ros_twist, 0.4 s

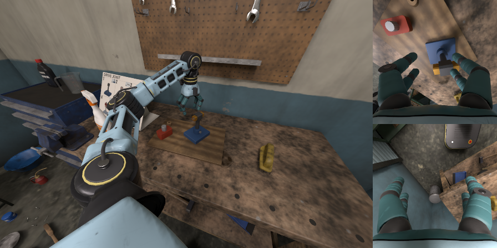R 298 -369 316, 0 0 -100, 0 100 0, 112, tips 19 -66 131, 19 66 131, -19 66 131, -19 -66 131. L 465 480 186, 1 0 -100, 99 -14 1, 64, tips 18 40 131, 19 -41 131, -19 -41 131, -19 41 131. Base. Head 51 38. Camera 107 67 515, 49 61 -62, 78 -63 0

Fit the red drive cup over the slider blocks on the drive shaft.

right_twist: {linear: {x: -0.001, y: 0.001, z: 0.000}, angular: {x: 0.00, y: 0.00, z: 0.00}}
right_gripper: {position: 0.112}
right_thumb: {thumb_x: 0.000, thumb_y: 0.000, thumb_z: 0.000}
right_index: {index_x: 0.000, index_y: 0.000, index_z: 0.000}
right_middle: {middle_x: 0.000, middle_y: 0.000, middle_z: 0.000}
right_ring: {ring_x: 0.000, ring_y: 0.000, ring_z: 0.000}
left_twist: {linear: {x: -0.181, y: 0.126, z: -0.006}, angular: {x: 0.00, y: 0.02, z: -1.41}}
left_gripper: {position: 0.061}
left_thumb: {thumb_x: 0.000, thumb_y: -0.001, thumb_z: 0.000}
left_index: {index_x: 0.000, index_y: 0.001, index_z: 0.000}
left_middle: {middle_x: 0.000, middle_y: 0.002, middle_z: 0.000}
left_ring: {ring_x: 0.000, ring_y: -0.002, ring_z: 0.000}
cmd_vel: {linear: {x: 0.000, y: 0.000}, angular: {z: 0.000}}
head: {pan: 0.00, tilt: 0.00}
